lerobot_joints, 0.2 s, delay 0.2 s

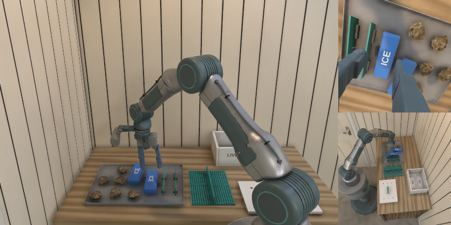R joints -61 43 85 0 51 42, 331 552 106, 0 0 -100, -34 94 0, 57. Torso joints 216. Base. Camera -646 42 755, 87 35 -35, 37 -93 -2
{"j1.pos": -61.4, "j2.pos": 43.5, "j3.pos": 85.2, "j4.pos": -0.1, "j5.pos": 51.1, "j6.pos": 41.5, "grip.pos": 63, "t1.pos": 216.5, "forward.pos": 0.0, "left.pos": 0.0, "turn_left.pos": 0.0}

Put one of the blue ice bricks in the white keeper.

{"j1.pos": -61.5, "j2.pos": 46.8, "j3.pos": 84.7, "j4.pos": 0.0, "j5.pos": 48.3, "j6.pos": 41.1, "grip.pos": 63, "t1.pos": 216.4, "forward.pos": 0.0, "left.pos": -0.1, "turn_left.pos": 0.0}
